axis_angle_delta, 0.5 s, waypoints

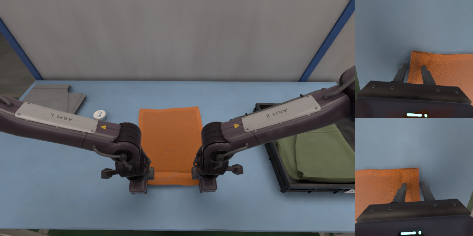R 381 -89 20, 15 1 -99, -99 -5 -15, 39. L 376 119 20, 15 0 -99, 99 5 15, 39. Base. Head 0 49. Camera 134 0 646, 66 0 -76, 0 -100 0

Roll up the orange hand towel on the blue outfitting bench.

right position: -0.7 0.0 -0.2; rotation: -0.03 -1.00 0.00 0.8; gripper: 1.4
left position: -0.8 0.0 -0.2; rotation: 0.03 -1.00 -0.08 0.6; gripper: 1.4
base: 0.0 0.0 0.0
